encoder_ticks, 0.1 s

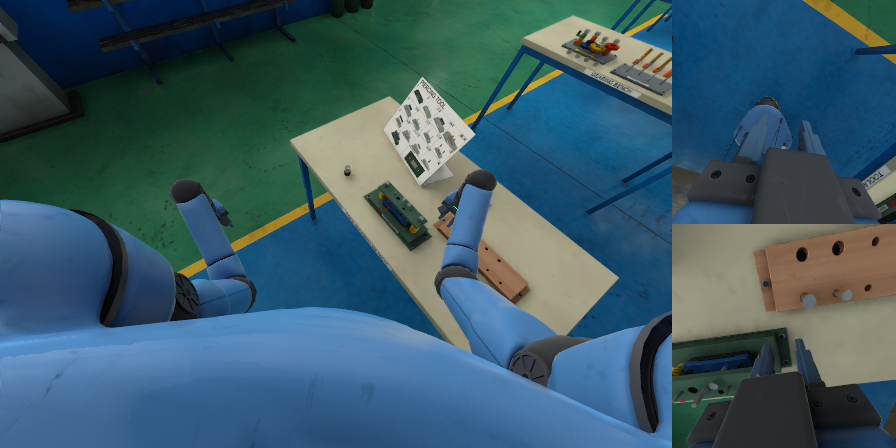R joints 14 26 77 0 -103 31, 572 -338 132, 0 0 -100, -71 -71 0, 31. L joints 40 10 102 0 -112 19, 393 478 145, 0 0 -100, 85 -52 0, 44. Torso joints 828. Base. Camera 93 9 875, 47 8 -88, 16 -99 0
2207,2339,2926,2050,877,2401,31,2504,2164,3209,2049,771,2261,44,828,0,0,2048

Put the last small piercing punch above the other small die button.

2280,2317,2925,2045,903,2316,31,2503,2164,3210,2049,771,2261,44,828,0,0,2048
